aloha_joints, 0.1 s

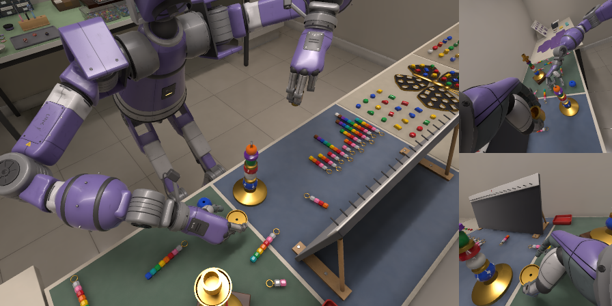R joints 81 62 -63 110 86 -32 38, 514 -109 46, -14 69 -71, 98 21 0, 41, tips 15 8 124, 15 85 125, 6 42 70, -10 40 63. L joints 141 56 -79 110 110 -74 -2, 471 129 286, 0 0 -100, -51 86 0, 22, tips 15 -28 124, 23 -65 125, 7 -65 125, -11 -43 56. Torso joints 342. Base. Camera 797 -315 666, -54 40 -74, 62 78 -3
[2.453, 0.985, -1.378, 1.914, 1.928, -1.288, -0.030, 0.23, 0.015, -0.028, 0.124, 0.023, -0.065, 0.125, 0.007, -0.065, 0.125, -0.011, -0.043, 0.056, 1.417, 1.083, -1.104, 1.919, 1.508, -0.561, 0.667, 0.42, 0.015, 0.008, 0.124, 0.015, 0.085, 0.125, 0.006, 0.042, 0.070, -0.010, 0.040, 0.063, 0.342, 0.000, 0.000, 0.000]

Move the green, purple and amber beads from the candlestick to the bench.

[2.453, 0.985, -1.378, 1.914, 1.928, -1.288, -0.030, 0.07, 0.015, -0.038, 0.121, 0.022, -0.060, 0.123, 0.007, -0.060, 0.123, -0.011, -0.043, 0.056, 1.480, 1.100, -1.086, 2.027, 1.417, -0.629, 0.852, 0.42, 0.014, 0.009, 0.124, 0.015, 0.085, 0.125, 0.006, 0.044, 0.074, -0.010, 0.040, 0.065, 0.342, 0.000, 0.000, 0.000]
